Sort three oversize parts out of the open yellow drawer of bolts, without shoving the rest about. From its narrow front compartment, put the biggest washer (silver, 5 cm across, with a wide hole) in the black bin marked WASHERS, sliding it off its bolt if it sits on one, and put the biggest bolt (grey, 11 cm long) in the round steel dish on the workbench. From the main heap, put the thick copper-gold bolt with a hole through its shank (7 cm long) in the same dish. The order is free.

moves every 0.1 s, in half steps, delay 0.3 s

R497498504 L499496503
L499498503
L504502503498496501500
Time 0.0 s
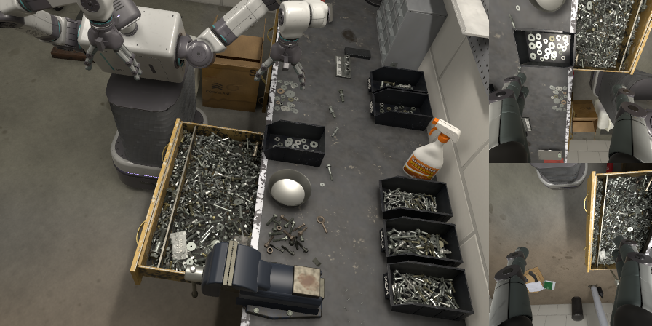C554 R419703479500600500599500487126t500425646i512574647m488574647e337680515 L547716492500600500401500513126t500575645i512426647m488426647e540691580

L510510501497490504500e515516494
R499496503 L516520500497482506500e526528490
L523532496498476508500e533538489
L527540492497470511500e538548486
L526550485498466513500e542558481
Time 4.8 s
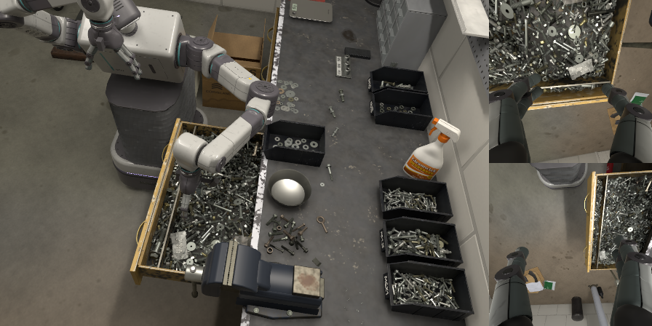C554 R419702479500600500599500487126t500425646i512574647m488574647e338680516 L477772406498599488479488403091t500557646i512449647m488449647e533734490

L428550453504500500500t500491500i500512500m500512500
L439554456506500499500t500491500i500512500m500512500
L446558461506500499500t500491500i500512500m500512500
L460550470506500499500t500491500i500511500m500511500
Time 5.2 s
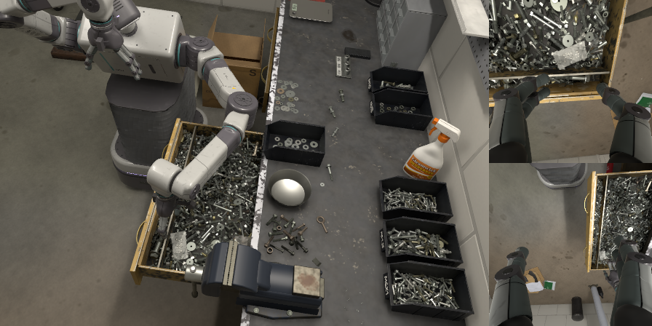C554 R419703479500600500599500487126t500425646i512574647m488574647e338680516 L461784395499600494479494402069t500548646i512462647m488462647e516737478

L473534481t500489500i500506500m500506500
L486514492500500500500t500488500i500504500m500504500
Lt500487500
Lt500492498i500508498m500508498
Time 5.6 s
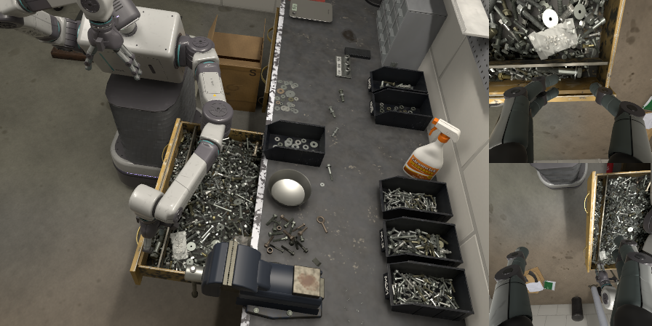C554 R419703479500600500599500487126t500425646i512574647m488574647e338680516 L451796386500600500479500402045t500537646i512475647m488475647e497741471

Lt500497500i500501500m500501500
L499500503t500499500i500498500m500498500
L498518492503496494500
L496536484506494490500
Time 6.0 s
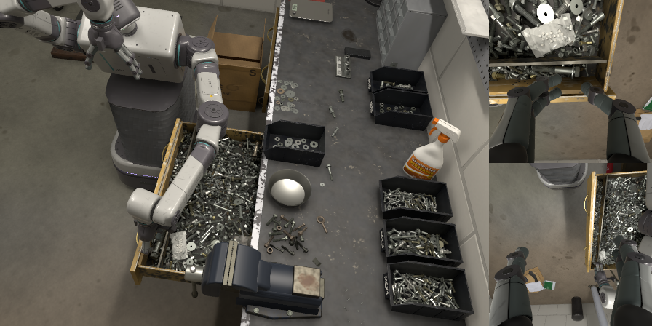C554 R419702479500600500599500487126t500425646i512574647m488574647e338680516 L450797386500600500479500402027t500524645i512480646m488480646e493742470

L493548488504494491500
L497548495501496493500
L500542500
L500532504
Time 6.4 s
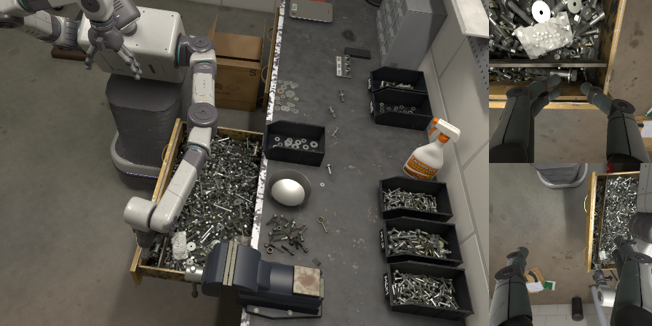C554 R419703479500600500599500487126t500425646i512574647m488574647e338680516 L450803383504600503482504402030t500524646i512477647m488477647e485743469

L499518507500500500500
hold
hold
Lt500501500
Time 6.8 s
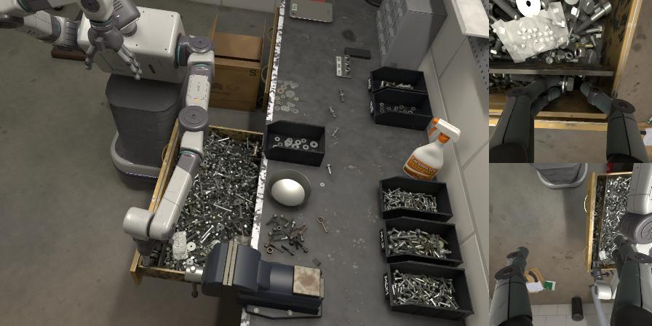C554 R419702479500600500599500487126t500425646i512574647m488574647e338680516 L450812382506600503483504402030t500524646i512477647m488477647e478747469

R498498501
L502500508t500502500
L500504509
L501508511
L501496506
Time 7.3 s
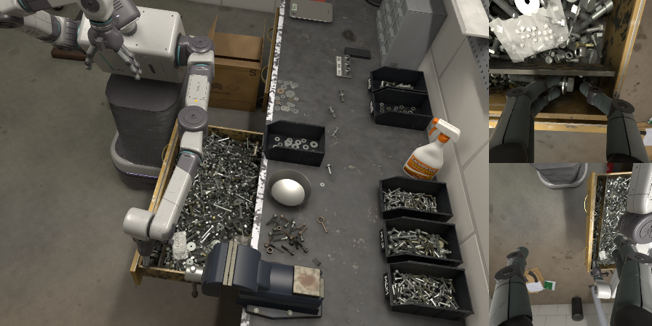C554 R419703479500600500599500487126t500425646i512574647m488574647e338680516 L449813382506600503483504401029t500523645i512477647m488477647e477747469

Lt500503500
hold
hold
Lt500505501
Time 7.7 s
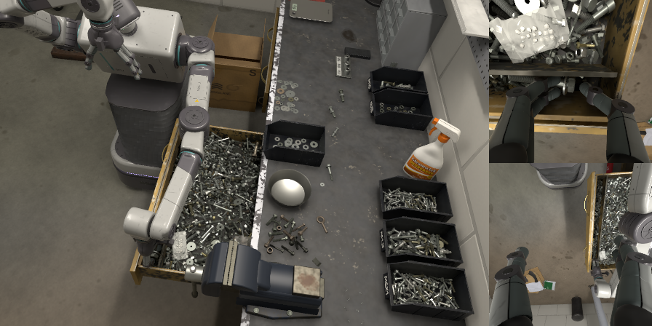C554 R419703479500600500599500487126t500425646i512574647m488574647e338680515 L450813382506600503483504402028t500522645i512477647m488477647e478748469

hold
Lt500505501
Lt500505501
Lt500506501
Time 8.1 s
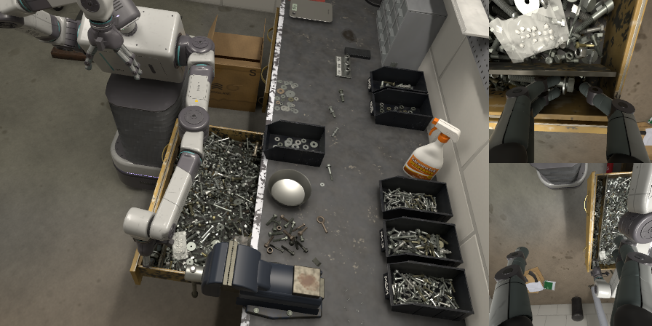C554 R419702479500600500599500487126t500425646i512574647m488574647e338680515 L450813382506600503483504402028t500522645i512477647m488477647e478748469

Lt500502501i500502500m500502500
L501498511t500498499m500503499
L502500515500500500500t500493498i500506499m500506499
L502502515t500488496i500508497m500508497
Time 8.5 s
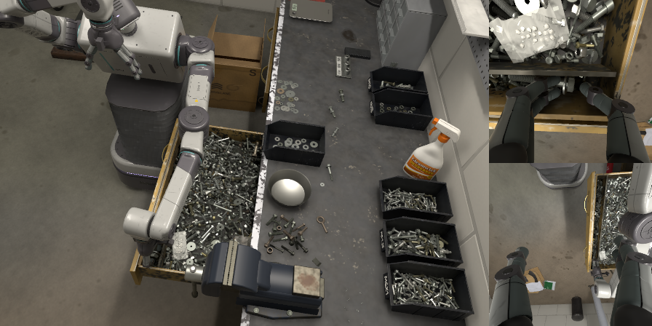C554 R419702479500600500599500487126t500425646i512574647m488574647e338680515 L450813382506600503483504401029t500523645i512477647m488477647e478748469

L500502509t500501501i500499501m500499501
L499502507m500497501
Lt500507502i500495502m500495502
Lt500503501i500494502m500495502
